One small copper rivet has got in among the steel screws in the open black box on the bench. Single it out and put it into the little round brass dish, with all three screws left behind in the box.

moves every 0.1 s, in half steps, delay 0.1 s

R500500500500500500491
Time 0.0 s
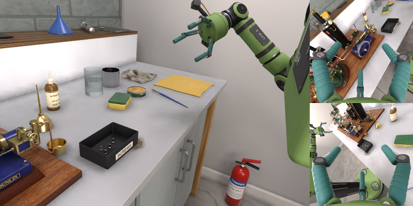C525 R525524414424539447445507584102e616544415 L451529271470537588593493535102e530537205

R492504494502500496500
R480510482506502488479
R462520466512502478500
R444528452518504470482
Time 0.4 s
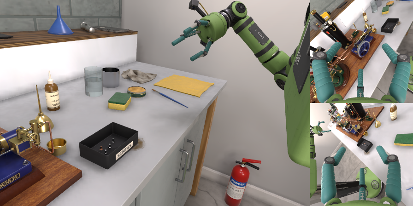C525 R523525412426543449446507584079e616543416 L451529271470537588593493535102e530537205

R430536438520504466500e460440560
R422542430520506464482e422458554
R416546426520506464500e384480543
R414546424522506464483e354496527
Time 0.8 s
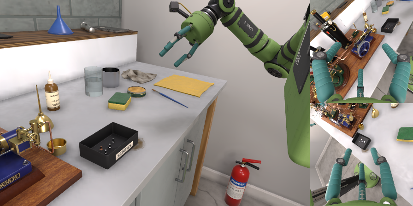C525 R511532401436563456450508586051e609534425 L451529271470537588593493535102e530537205

R412548424522506464500
R412550422522506464483
R414554422522506464500
R414556422522504464484
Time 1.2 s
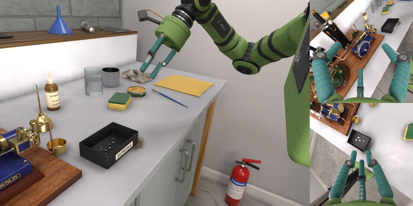C525 R496541388451581468454508588024e582534428 L451529271470537588593493535102e530537205

R418560424522504464500
R420564426522504464500e360476443
R424574432522504464500e374470439
R430582436522504464500e386462437
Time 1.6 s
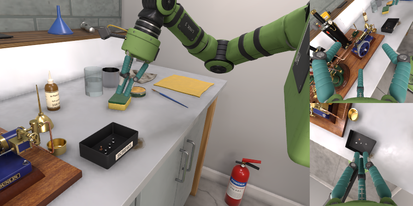C525 R482552374470593480457505590011e555533419 L451529271470537588593493535102e530537205

R444584448522506464500e402470432
R460580464522506466500
R476568478520504470500
R490550490516502476500
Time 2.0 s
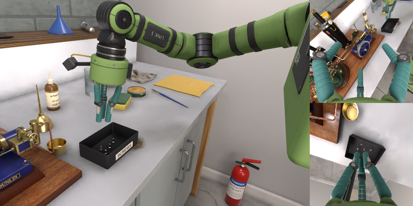C525 R473566366491599494461502592011e537527407 L450529271470537588593493535102e530537205

R496528496510502484500e476488474
R500512500e488488492
hold
hold
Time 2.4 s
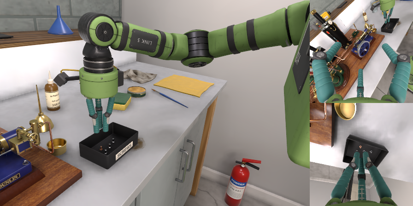C525 R472571365500600500462500593011e531526400 L451529271470537588593493535102e530537205

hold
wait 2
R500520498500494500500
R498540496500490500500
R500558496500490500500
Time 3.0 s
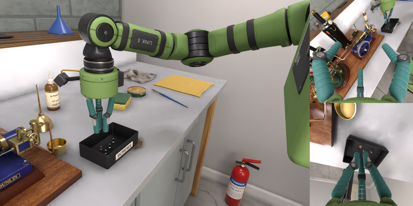C525 R472572365500600500461500592011e531525401 L451529271470537588593493535102e529537205

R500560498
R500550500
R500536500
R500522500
